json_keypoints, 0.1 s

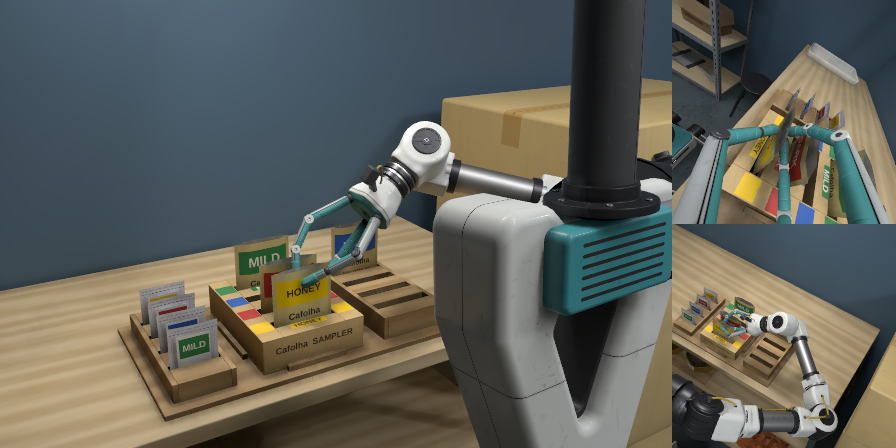R 490 18 129, -5 82 -57, 100 4 -2, 9, tips 0 -15 198, 7 5 197, -8 5 197. Camera -317 448 538, 81 -49 -33, -52 -85 0
{"arm": {"points": [495.4, -80.7, 197.1, 475.4, 17.1, 128.9, 504.6, 18.2, 128.2], "thumb": [0.0, -15.0, 198.4], "index": [7.2, 5.1, 197.1], "middle": [-7.8, 4.9, 196.9]}}

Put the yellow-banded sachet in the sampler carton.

{"arm": {"points": [495.4, -82.2, 191.1, 479.8, 16.9, 124.5, 499.8, 17.7, 124.1], "thumb": [0.0, -2.2, 193.9], "index": [8.1, -3.0, 195.9], "middle": [-8.6, -2.9, 195.9]}}
